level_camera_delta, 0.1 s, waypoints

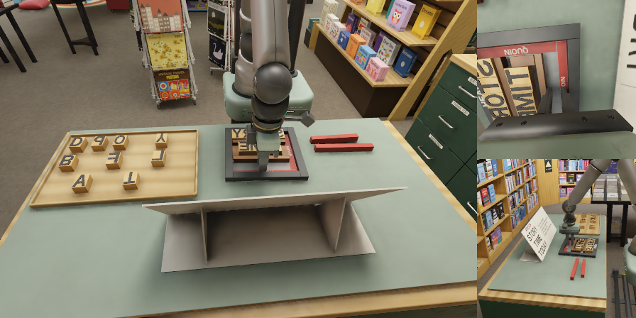R 71 465 463, 0 100 0, 4 0 -100, 16. Camera 498, 1 70 72, 100 -2 0

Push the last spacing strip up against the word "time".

R499500515500499499501
